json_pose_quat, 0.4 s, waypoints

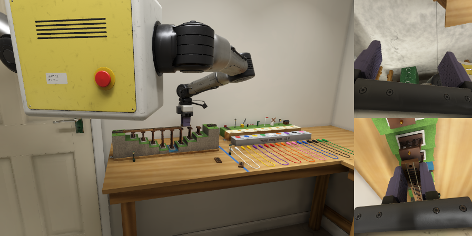R 573 -154 153, 0 0 -100, -92 -38 0, 23. L 302 410 602, 0 0 -100, 0 -100 0, 94. Base. Camera -502 -285 444, 96 16 -24, 16 -99 0
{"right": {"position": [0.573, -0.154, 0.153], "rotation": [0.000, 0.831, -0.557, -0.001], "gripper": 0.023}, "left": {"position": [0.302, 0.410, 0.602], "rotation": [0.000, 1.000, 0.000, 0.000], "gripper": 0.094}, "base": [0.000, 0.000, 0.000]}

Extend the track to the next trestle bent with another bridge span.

{"right": {"position": [0.573, -0.153, 0.146], "gripper": 0.000}}
